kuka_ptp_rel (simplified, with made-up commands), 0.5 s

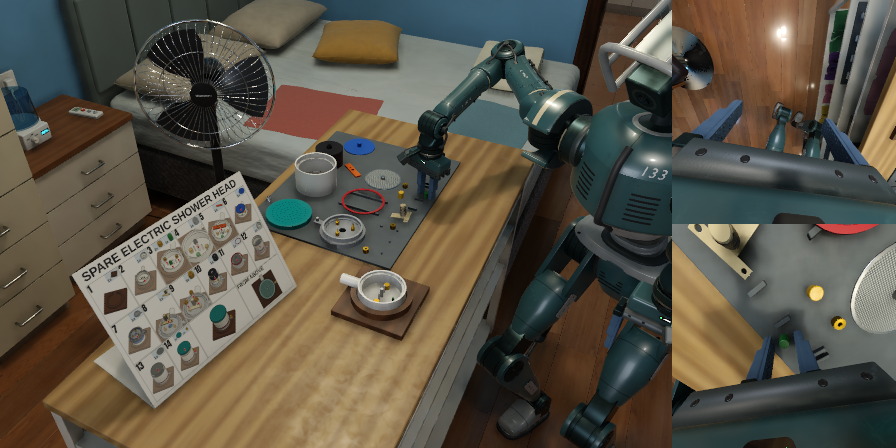R joints 78 125 -98 132 -97 72 4, 173 -477 828, -1 0 -100, 6 -100 0, 28. L joints 135 52 -123 102 -64 90 -125, 436 276 1037, 0 0 -100, 22 -98 0, 110. Torso joints 325. Base. Camera 1212 490 1802, -47 -63 -61, -80 60 0

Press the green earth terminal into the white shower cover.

R: PTP_REL {A1 -0.04, A2 -0.08, A3 -0.14, A4 -0.06, A5 -0.09, A6 -0.15, A7 0.03}
R: GRIP(0.3)
